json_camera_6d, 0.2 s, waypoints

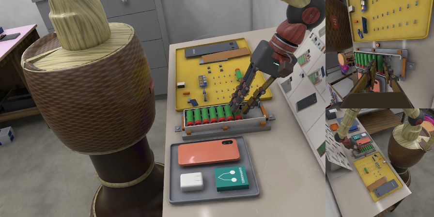R 217 -10 799, -38 75 55, 93 32 20, 24. Camera 1314, -19 -79 -58
{"arm": {"position": [0.217, -0.010, 0.799], "rotation": [0.026, -0.580, 0.814, 0.926, 0.320, 0.199], "gripper": 0.024}}

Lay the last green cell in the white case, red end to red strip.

{"arm": {"position": [0.215, -0.040, 0.790], "rotation": [0.077, -0.586, 0.806, 0.926, 0.341, 0.159], "gripper": 0.027}}
